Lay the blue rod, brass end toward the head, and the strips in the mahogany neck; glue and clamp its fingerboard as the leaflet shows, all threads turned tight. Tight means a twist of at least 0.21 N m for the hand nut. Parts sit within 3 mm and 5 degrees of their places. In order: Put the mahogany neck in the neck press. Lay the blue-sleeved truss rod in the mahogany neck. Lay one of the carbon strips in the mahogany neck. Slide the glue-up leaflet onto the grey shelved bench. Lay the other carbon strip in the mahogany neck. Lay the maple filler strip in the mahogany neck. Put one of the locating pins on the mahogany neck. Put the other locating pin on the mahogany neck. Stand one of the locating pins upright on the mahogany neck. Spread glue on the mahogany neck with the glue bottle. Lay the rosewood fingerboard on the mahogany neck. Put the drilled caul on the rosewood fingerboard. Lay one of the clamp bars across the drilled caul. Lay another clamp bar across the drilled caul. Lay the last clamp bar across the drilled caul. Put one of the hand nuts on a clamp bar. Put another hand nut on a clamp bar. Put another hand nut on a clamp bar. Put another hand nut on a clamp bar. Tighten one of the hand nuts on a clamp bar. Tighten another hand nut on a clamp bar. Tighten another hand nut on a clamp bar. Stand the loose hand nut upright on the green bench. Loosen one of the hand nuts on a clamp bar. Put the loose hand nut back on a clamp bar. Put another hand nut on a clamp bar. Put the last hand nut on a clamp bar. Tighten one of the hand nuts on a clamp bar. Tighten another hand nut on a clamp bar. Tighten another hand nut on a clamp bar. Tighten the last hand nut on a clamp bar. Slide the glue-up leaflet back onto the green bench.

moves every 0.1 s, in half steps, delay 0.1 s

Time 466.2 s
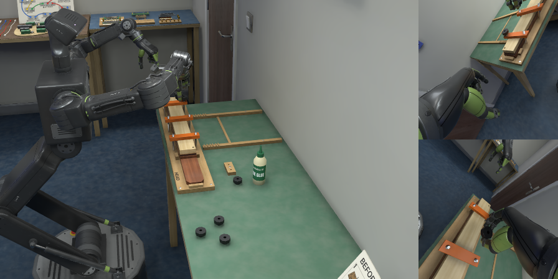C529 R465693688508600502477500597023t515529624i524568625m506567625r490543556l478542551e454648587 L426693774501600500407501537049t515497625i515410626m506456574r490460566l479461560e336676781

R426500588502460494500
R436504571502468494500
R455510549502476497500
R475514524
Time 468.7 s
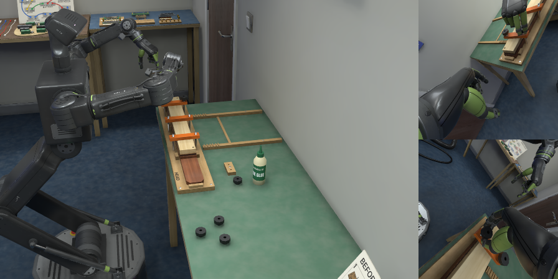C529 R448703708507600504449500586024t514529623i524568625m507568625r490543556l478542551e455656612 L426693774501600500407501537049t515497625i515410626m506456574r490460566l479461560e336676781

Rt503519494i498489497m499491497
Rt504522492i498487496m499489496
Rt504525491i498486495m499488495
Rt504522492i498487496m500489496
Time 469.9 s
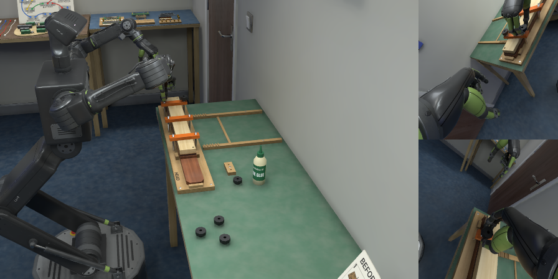C529 R448704708501600499504501600026t514528624i523568625m506568625r490543556l478542551e449637610 L426693774501600500407501537049t515497625i515410626m506456574r490460566l479461560e336676781

R499496497503536499500
Ri500501500m500502500
R500498496500502500500m500499500
Rt500497500m500499500r500499502l500499501
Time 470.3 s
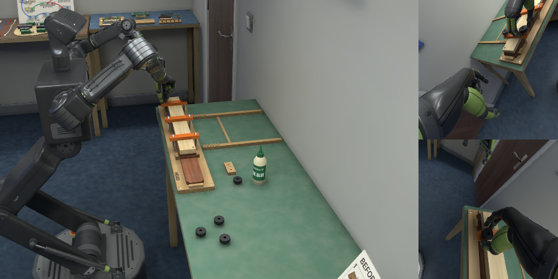C529 R448705708501600499533500594032t514525624i524572625m506572625r490543556l478542551e440624615 L425693774501600500407501537049t515497625i515410626m506456574r490460566l479461560e336675781

Rt501497500i500501500m500501500r500498506l500499503
Rt501497500r500499504l500499503
Rr500497504l501499506
R498490499r500498504
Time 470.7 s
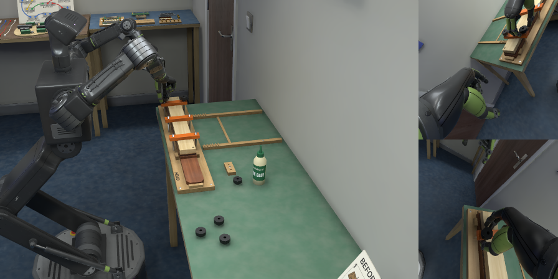C529 R448705708501600499534501594035t515522624i524572625m506572625r490541561l478541554e440624616 L426693774501600500407501537049t515497625i515410626m506456574r490460566l479461560e336675781

R498476496l501499504
R500454496e494486487
R504432490500502500500t500496500i500503500m500503500r500501502e489480479
R517430466500512500500i500504500m500504500e487474461
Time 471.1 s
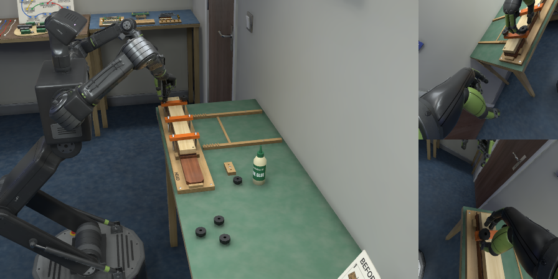C529 R448700708501600499534501594036t515521624i524572625m506573625r490539564l479539559e440622614 L426693774501600500407501537049t515497625i515410626m506456574r490460566l479461560e336675781

R535442433500526500500e484468440
R550466406500536500500e485474427
R559486391500540500500e492486419
R563496389500542500500
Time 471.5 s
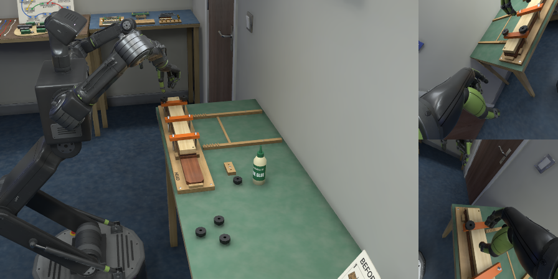C529 R456688696501600499549500587043t515518624i524576625m506576625r490540566l479539559e437616601 L426693774501600500407501537049t515497625i515410626m506456574r490460566l479461560e336676781

R563498389500542500500
R562500390498542499500
R562498390498544499500e489506434
R562498390498544499500e501526427
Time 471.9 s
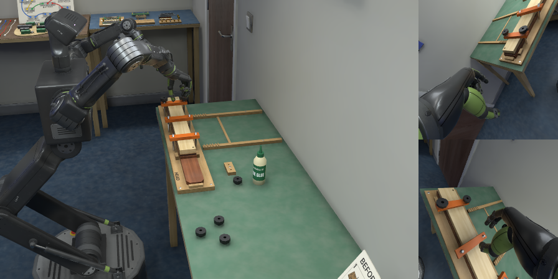C529 R470688672500600499574500567044t515518624i524576625m506576625r490540566l479539559e434615584 L426693774501600500407501537049t515497625i515410626m506456574r490460566l479461560e336675781

R564498387500546500500e509542423
R564500387500546500500e503540431
R563498389498546499500e501540439
R562498390497548501500e499534450
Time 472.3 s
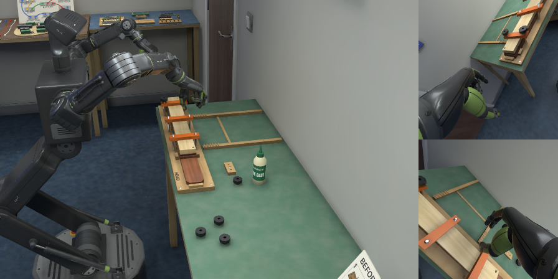C529 R484687648500600500592500539044t515518624i524576625m506576625r490540566l479539559e434622568 L426693774501600500407501537049t515497625i515410626m506456574r490460566l479461560e336676781

R563498389498550499500e500536455
R563500389498550499500e500532462
R563500389500550500500e501536468
R563498389500550500500e502528478
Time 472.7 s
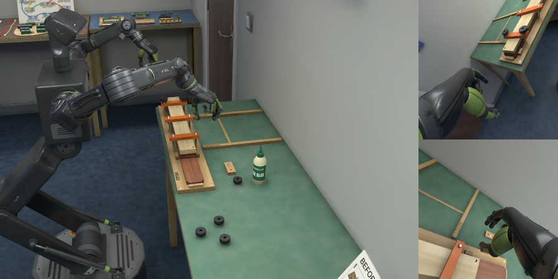C529 R498687625500600499600500503044t515518624i524576625m506576625r490540566l479539559e434630557 L426693774501600500407501537049t515497625i515410626m506456574r490460566l479461560e336676781

R562498387498552499500
R563498389498552499500e510524492
R562502390498552499500e515528498
R558520397498548499500e517526503
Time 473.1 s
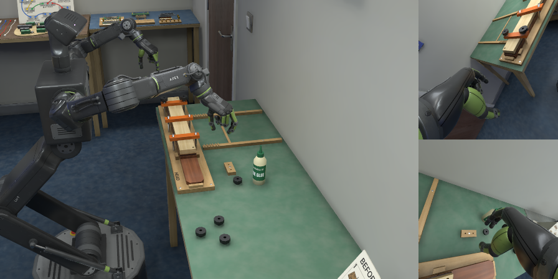C529 R512687601500600500594500465044t515518624i524576625m506576625r490540566l479539559e435636553 L426693774501600500407501537049t515497625i515410626m506456574r490460566l479461560e336676781

R549544411498542499500e521530508
R536570435498530499500e522544502
R521590463500518500500
R508594484
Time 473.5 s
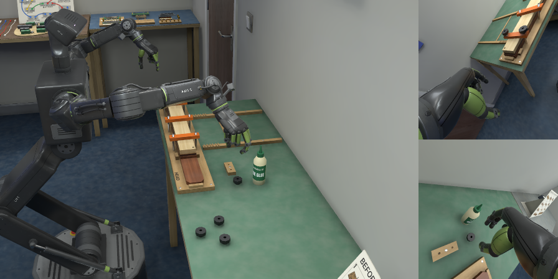C529 R523696582499600499579500438044t515518624i524576625m506576625r490540566l479539559e440643554 L426693774501600500407501537049t515497625i515410626m506456574r490460566l479461560e336676781

R500588496499502497500
R497566501499500497500
R497542501
R498520499
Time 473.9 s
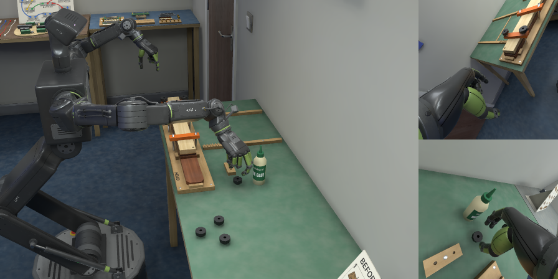C529 R524715581500600499576500435044t515518624i524576625m506576625r490540566l479539559e442652553 L426693774501600500407501537049t515497625i515410626m506456574r490460566l479461560e336676781

hold
hold
hold
R498504499t500502500
R498512499t500506500i500498500m500498500r500500499l500500499
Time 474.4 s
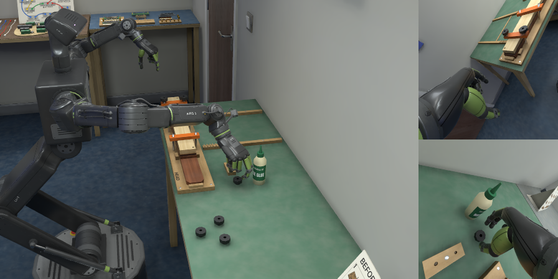C529 R524718581500600499576499435044t515518624i524576625m506576625r490540566l479539559e443653554 L426693774501600500407501537049t515497625i515410626m506456574r490460566l479461560e336676781

R499524497t500503500i500499500m500499500r500499500l500500501
R499532497t500506500i500497500m500497500r500500499l500500499
R499528497t500497500i500499500m500500501r500500501l500500501
R498518499t500503500i500495500m500495500e500520496
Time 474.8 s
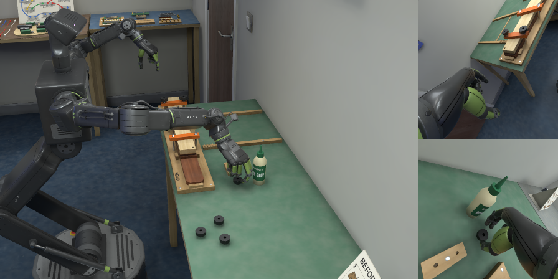C529 R525723580500600499576499435038t515522624i524575625m506575625r490540565l479539559e443655554 L426693774501600500407501537049t515497625i515410626m506456574r490460566l479461560e336676781

R497506498i500489500m500489500e499514494
Rt500501500i500499500m500499499e499504497
Rt501511498i499497499m500496498r500500498l501500498
R500498500t502523494i499492498m500492497r500500497
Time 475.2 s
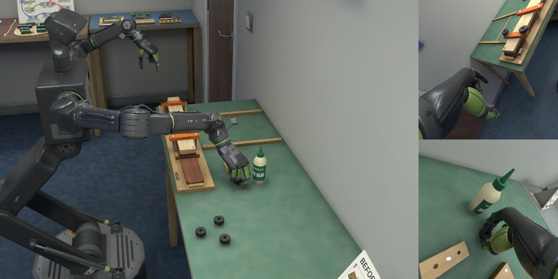C529 R524725580500600499576499435029t515524624i524568625m506567625r490540566l478539560e444658553 L426693774501600500407501537049t515497625i515410626m506456574r490460566l479461560e336676781

Rt503529490i499486496m500487495r500500497l501500497
R498496499t502525491i499485496m500489496r500500497l501500497
R498486499t502522493m499490497r500500497
R498472499t502516496i498488497m500494499r500500497l500500498
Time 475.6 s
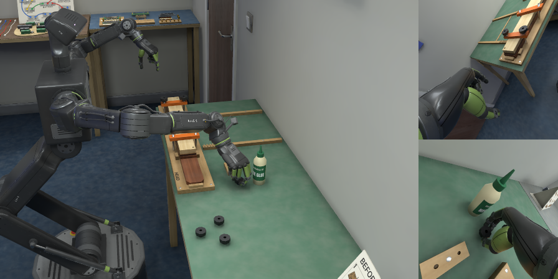C529 R525725580500600499576499436022t515530623i525569625m506565623r490540563l479539557e444657553 L426693774501600500407501537049t515497625i515410626m506456574r490460566l479461560e336675781

R498446499t502516495r500500497l500500498
R497422498t503517495l500500498
R496404500500498500500r500501497l500501498e486462496
R492396505500492500500e483456497
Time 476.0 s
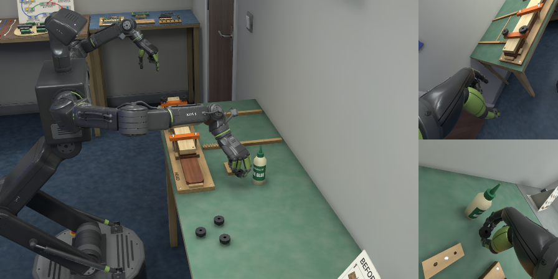C529 R524715580500600499576499435023t515529624i525569625m506566624r490540559l479539554e442654552 L426693774501600500407501537049t515497625i515410626m506456574r490460566l479461560e336675781

R478402517500474500500
R462418530499454502500r500501499l500501499
R443448545499432502500t503519494i497488497m499493497
R431474556502416501500t503522492i497486496m499491496r500501499l500501499
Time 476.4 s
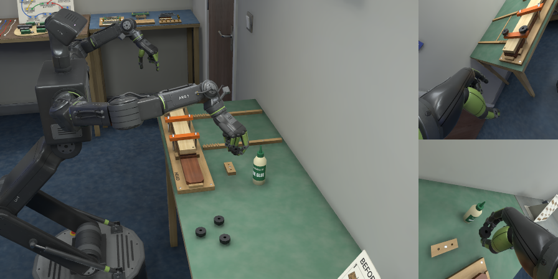C529 R520695584500600499587499451023t515529624i525569625m506566624r490541557l479540552e437647548 L426693774501600500407501537049t515497625i515410626m506456574r490460566l479461560e336676781

R425490559502410501500t503519494i497487497m500493498r499501499l500501499e451518446
R424496561502408501500t503521492i498486496m500492497e457518456
R426500562502406501500t503524491i498484495m500491496r499501499e466520467
R427502560502406501500t503525490m500490496
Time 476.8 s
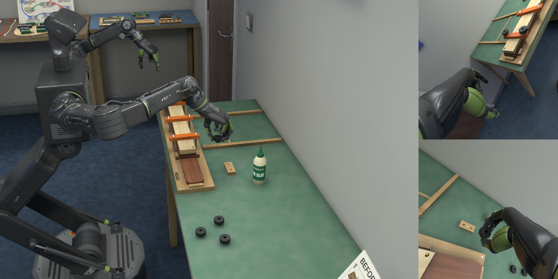C529 R504691597500600499599500514023t516529624i524569625m506565624r490542556l478542551e427649538 L426693774501600500407501537049t515497625i515410626m506456574r490460566l479461560e336676781

R430500558502408501500i498483495
R431500556502408501500r500501500
R434500555501406503500t503525491
R435502554501406503500e523502517
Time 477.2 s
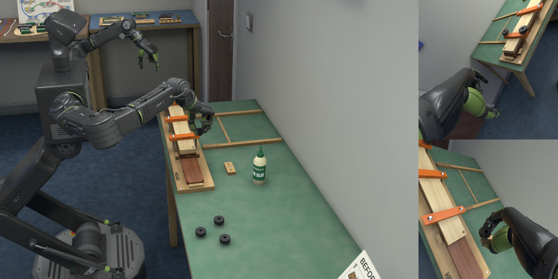C529 R489692609501600499567500574022t516530623i524569625m506565624r489543556l478542551e424654534 L426693774501600500407501537049t515497625i515410626m506456574r490460566l479461560e336676781

R438500553501406503500
R439500551501408503500
R439500551501410503500t503524491i497484495m500492497
R441502548501414503500e547498546
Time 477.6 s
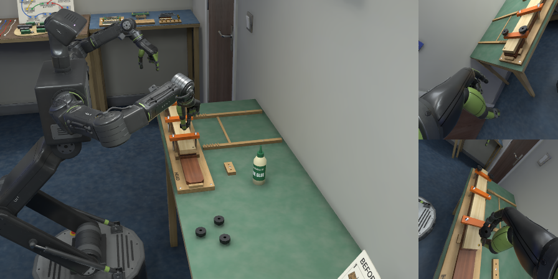C529 R475691621501600499503501600022t516530624i524569625m506565624r490543556l478542551e430654539 L426693774501600500407501537049t515497625i515410626m506456574r490460566l479461560e336676781

R452508538501428503500t502523492i497485495e540498542
R464512527501448503500e531502534
R480518513502472501500t502520493i498486496m500494498
R493518503t502516495i499489497m500496499
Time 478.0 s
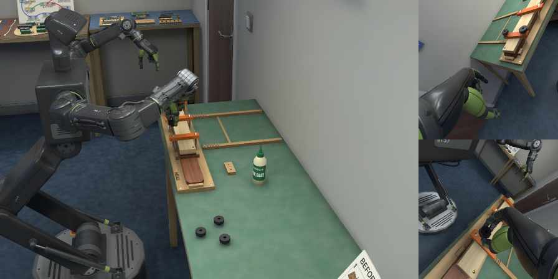C529 R465693629500600499452501588022t515529624i523569625m506565624r490543556l478542551e439654548 L426693774501600500407501537049t515497625i515410626m506456574r490460566l479461560e336675781

R499512497
Ri498488497m500495498
Rt502517495
R498498499
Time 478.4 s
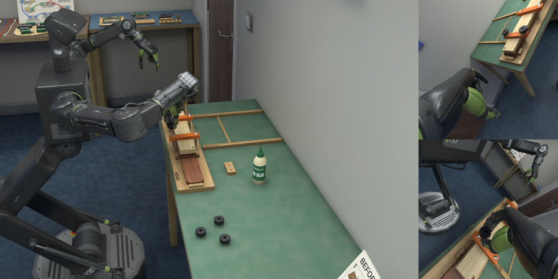C529 R464696630500600500449500586023t515529624i524569625m506565624r490543556l478542551e439656548 L426693774501600500407501537049t515497625i515410626m506456574r490460566l479461560e336675781

hold
hold
R502508497
R506518499
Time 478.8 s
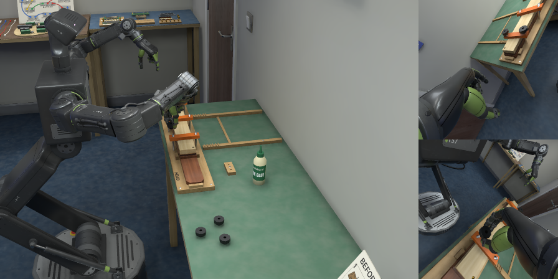C529 R464696630500600500449500586023t515529624i523569625m506565624r490543556l478542551e439656548 L426693774501600500407501537049t515497625i515410626m506456574r490460566l479461560e336675781

R504522498
R501520498
R499516497
R498510499
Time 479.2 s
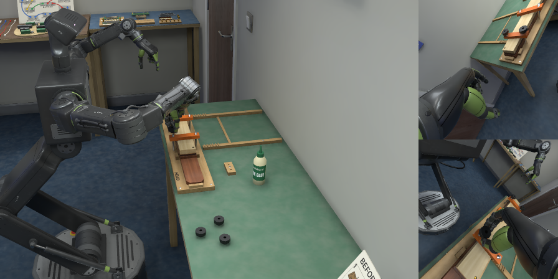C529 R465701630500600500449500586023t515529624i523569625m506565624r490543556l478542551e440658548 L426693774501600500407501537049t515497625i515410626m506456574r490460566l479461560e336675781

R500504500
R500502500
R499502502
R499504502
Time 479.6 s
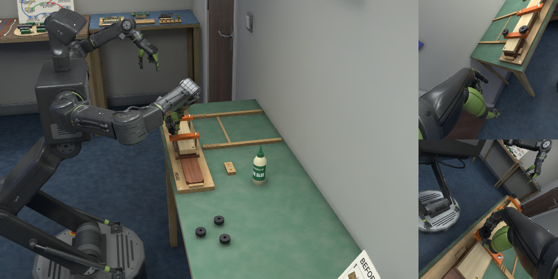C529 R465702630500600500449500586023t515529624i523569625m506565624r490543556l478542551e440658548 L426693774501600500407501537049t515497625i515410626m506456574r490460566l479461560e336675781

R498504499
R498506496t501519494i498487496m501494498
Rt502521493i498486496m501493497
R499506497497500501500t502524492i498484496m500491497
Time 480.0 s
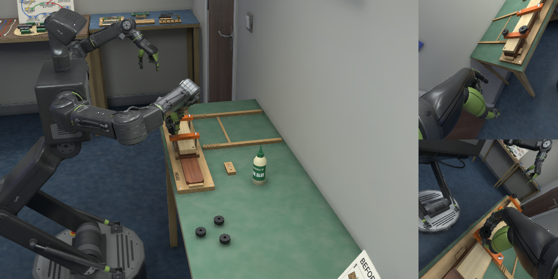C529 R465703631500600500449500586023t515529624i523569625m506565624r490543556l478542551e440659548 L426693774501600500407501537049t515497625i515410626m506456574r490460566l479461560e336675781

Rt503525490i498484495
Rt503525491
R499504497m500491496
R498500496
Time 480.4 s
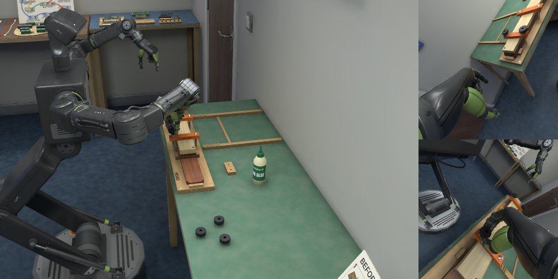C529 R465703631500600499449501586022t515530623i523569625m506565624r490543556l478542551e441658549 L426693774501600500407501537049t515497625i515410626m506456574r490460566l479461560e336675781

R498494496
R499492497
R499492497t503522493i498485496m500493498
Rt502517495i498488497m501495499
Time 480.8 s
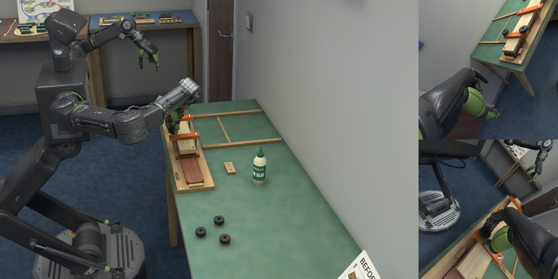C529 R465702631500600499449501586022t515529624i523568625m506565624r490543556l478542551e440658549 L426693774501600500407501537049t515497625i515410626m506456574r490460566l479461560e336675781

hold
hold
Rt502517495
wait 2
R500500496503500499500
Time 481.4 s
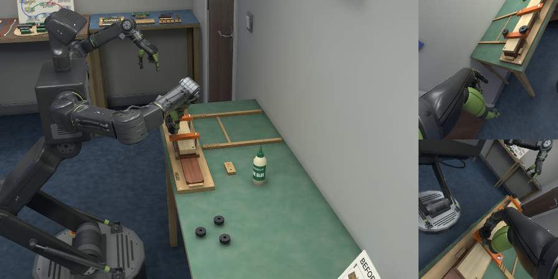C529 R465701631500600499449501586023t515529624i523568625m507565624r490543556l478542551e440658549 L426693774501600500407501537049t515497625i515410626m506456574r490460566l479461560e336675781

R499500494506500499500
R499502497506500499500
R498502499
R499504497
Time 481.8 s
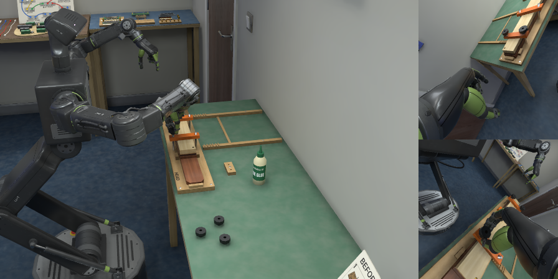C529 R465702630501600502449499586023t515529624i523568625m507565624r490543556l478542551e440659548 L426693774501600500407501537049t515497625i515410626m506456574r490460566l479461560e336675781

hold
R501502498t503518495
Re501492503
R500498500
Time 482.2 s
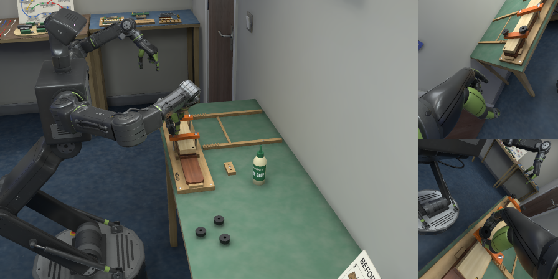C529 R465703630501600502449499586023t515529624i523568625m507565624r490543556l478542551e440659548 L426693774501600500407501537049t515497625i515410626m506456574r490460566l479461560e336675781

R499498502
R497498501
R496498500
hold
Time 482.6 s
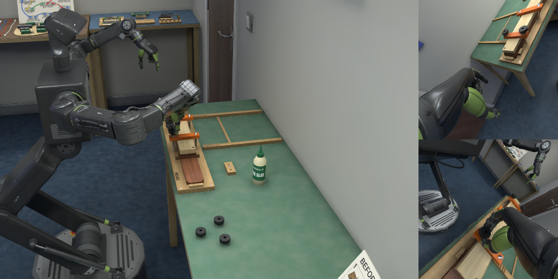C529 R465703631501600502449499586023t515529624i523568625m507565624r490543556l478542551e440658548 L426693774501600500407501537049t515497625i515410626m506456574r490460566l479461560e336676781

R497498498t503522493i498487496m499493497
Rt503524491i498486495m499492496
R498498496t503525490i498485495m500491496
Rt502518494i499489497m500496498
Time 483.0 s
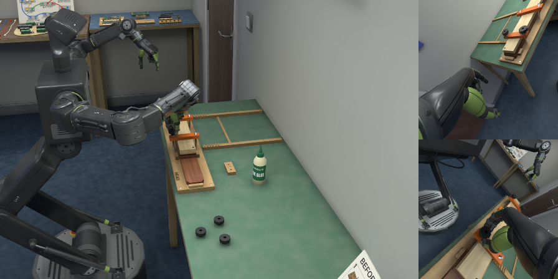C529 R465703630501600502449499586022t515529624i523568625m506564624r490543556l478542551e440658548 L426693774501600500407501537049t515497625i515410626m506456574r490460566l479461560e336676781

R499498497
R500498500
R499500502
R500502500
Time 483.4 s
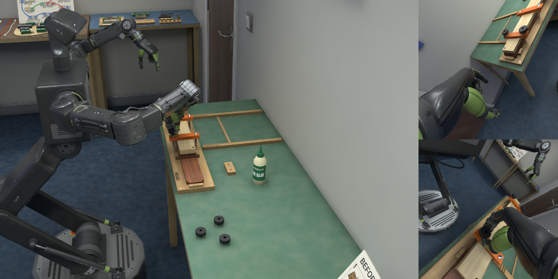C529 R465703630501600502449499586023t515529624i524568625m506565624r490543556l478542551e440658548 L426693774501600500407501537049t515497625i515410626m506456574r490460566l479461560e336676781

R498502499t502519494i498487496m501494498
R498502499t503522493i498486496m500493498
Rt502517495i498488497m500495499
hold
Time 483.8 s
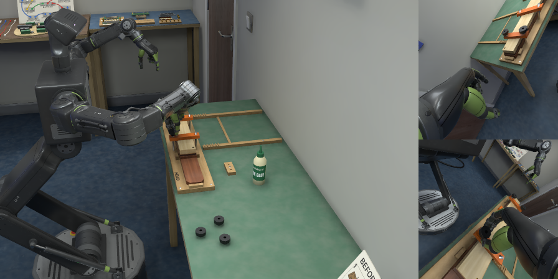C529 R465703630501600502449499586023t515529624i523568625m506564624r490543556l478542551e440659548 L426693774501600500407501537049t515497625i515410626m506456574r490460566l479461560e336676781

hold
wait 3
R497500501
hold
Rt502520494m500495498
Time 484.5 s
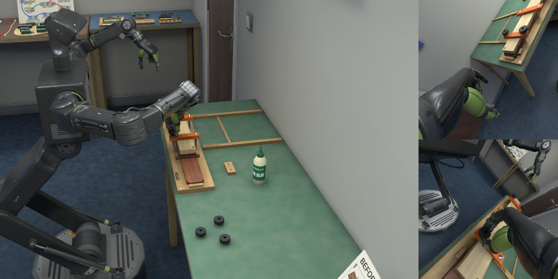C529 R465704631501600502449499586023t515528624i523568625m506564624r490543556l478542551e440659548 L426693774501600500407501537049t515497625i515410626m506456574r490460566l479461560e336676781

Rt503523492i499487496m500494497
Rt503525492i499486496m500493497
R498500499t502521493i498487496m500495497
R498504499500508500500t502518495i498489497m500496499
